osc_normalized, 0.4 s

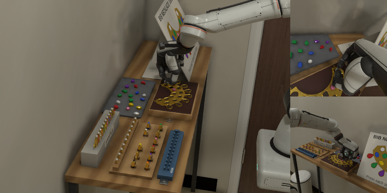R 551 -65 896, 0 0 -100, 58 -81 0, 0, tips 24 52 154, 26 80 156, 9 62 95, -14 59 84, -30 58 76. Base. Camera 339 1573 1685, 16 -87 -46, -98 -19 4

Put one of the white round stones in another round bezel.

[-0.008, -0.007, -0.011, 0.000, 0.000, 0.000, 1.00, 0.000, 0.000, 0.000, 0.000, 0.000, 0.000, 0.000, 0.000, 0.000, 0.000, 0.000, 0.000, -0.003, 0.000, 0.007, 0.000, 0.000, 0.000]
